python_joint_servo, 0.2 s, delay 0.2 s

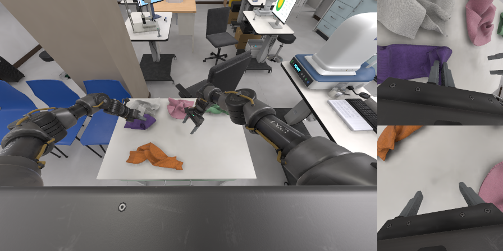R joints 69 -6 -115 29 -54 40 13, 552 1 850, -28 45 -85, 85 53 0, 88. L joints 57 41 -78 63 -49 9 94, 605 301 864, 22 -50 -84, -24 -86 45, 8. Torso joints 872. Base. Camera 120 0 1554, 53 0 -85, 0 -100 0
right.servo_j([1.205, -0.112, -2.013, 0.501, -0.936, 0.693, 0.225])
right.gripper.move(0.088)
left.servo_j([0.993, 0.715, -1.353, 1.095, -0.852, 0.161, 1.634])
left.gripper.move(0.008)
torso.move(0.872)
base.move(0.000, 0.000, 0.000)

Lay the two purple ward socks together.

right.servo_j([1.205, -0.112, -2.014, 0.499, -0.935, 0.695, 0.226])
left.servo_j([0.918, 0.687, -1.295, 0.860, -0.798, 0.425, 1.623])
left.gripper.move(0.005)
